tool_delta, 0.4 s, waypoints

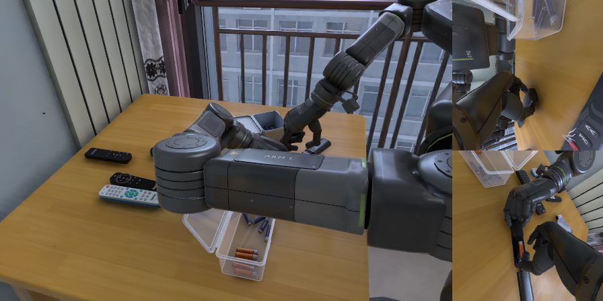R 169 527 738, 11 99 8, -99 12 -8, 8, tips 18 30 107, 18 63 108, 6 43 75, -10 40 66, -21 39 59. L 107 560 685, 47 76 45, -69 0 72, 17, tips 12 -25 124, 14 -69 125, 7 -45 62, -10 -43 55, -22 -42 51. Base. Camera 573, -3 58 82, 100 5 0

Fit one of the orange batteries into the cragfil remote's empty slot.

R501503504495499546499t500502500i500498500m500500500r500500501l500500500 L503500504500500500484t508461483i508540481m500501501r500500500l500500500 B499500500
